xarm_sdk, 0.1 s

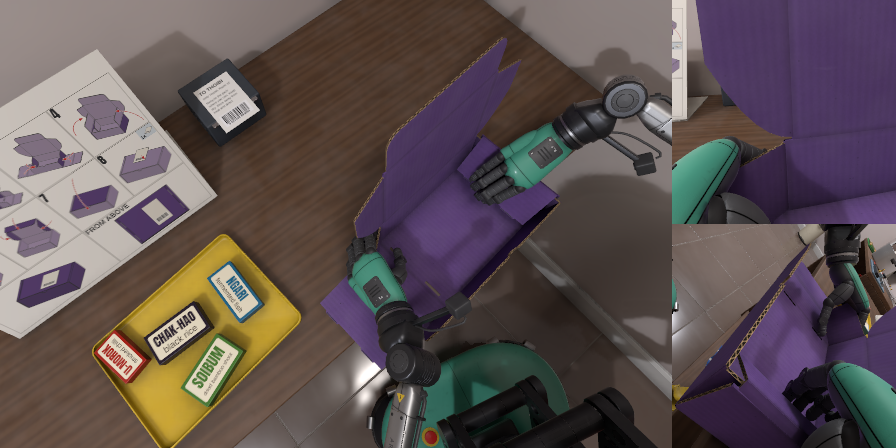R 533 -129 791, 24 9 -97, -31 95 1, 72, tips 15 3 125, 21 90 125, 4 91 125, -13 91 122, -27 91 109. L 509 113 777, 47 -47 -75, -86 -42 -28, 32, tips 22 -28 123, 21 -76 126, 4 -75 125, -11 -80 122, -26 -74 109. Base. Camera 381 244 1449, 29 -9 -95, -40 -92 -3
right.set_servo_cartesian([532.8, -129.2, 791.2, 179.6, 15.0, -162.1])
right.set_gripper_position(639)
right.move_thumb(14.8, 3.3, 124.7)
right.move_index(21.1, 90.1, 125.4)
right.move_middle(4.4, 90.8, 125.2)
right.move_ring(-12.6, 90.6, 122.0)
right.move_little(-27.2, 90.8, 108.6)
left.set_servo_cartesian([509.0, 113.3, 777.2, -159.6, -37.3, -76.9])
left.set_gripper_position(288)
left.move_thumb(21.6, -28.3, 123.0)
left.move_index(21.2, -76.2, 125.7)
left.move_middle(3.7, -75.4, 125.5)
left.move_ring(-11.3, -80.2, 122.2)
left.move_little(-26.3, -73.7, 109.0)
base.move(0.0, 0.0, 0.0)

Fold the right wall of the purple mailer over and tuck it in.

right.set_servo_cartesian([542.8, -125.7, 790.4, 179.6, 15.1, -162.1])
right.set_gripper_position(634)
right.move_thumb(14.9, 3.5, 124.7)
right.move_index(21.1, 90.3, 125.4)
right.move_middle(3.4, 89.7, 125.2)
right.move_ring(-12.5, 90.4, 122.1)
right.move_little(-27.7, 92.3, 108.1)
left.set_servo_cartesian([506.0, 112.7, 765.0, -161.4, -37.4, -75.1])
left.set_gripper_position(364)
left.move_thumb(15.1, -19.0, 124.7)
left.move_index(21.4, -74.0, 125.5)
left.move_middle(3.8, -75.4, 125.5)
left.move_ring(-12.4, -71.0, 121.6)
left.move_little(-27.7, -72.1, 109.3)
base.move(0.0, 0.1, 0.0)
